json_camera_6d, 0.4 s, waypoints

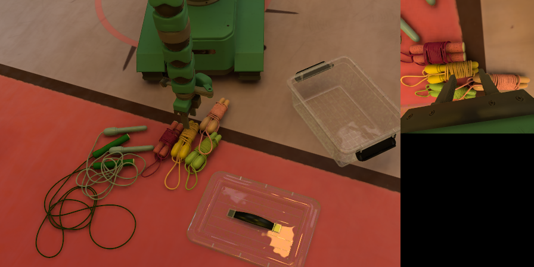R -36 -49 1645, 9 65 76, 36 -73 58, 51. Camera 1364, -10 -58 -81
{"arm": {"position": [-0.036, -0.049, 1.645], "rotation": [-0.931, -0.219, 0.293, 0.355, -0.731, 0.582], "gripper": 0.051}}

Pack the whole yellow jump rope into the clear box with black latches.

{"arm": {"position": [-0.035, -0.050, 1.646], "rotation": [-0.931, -0.220, 0.290, 0.354, -0.735, 0.579], "gripper": 0.051}}
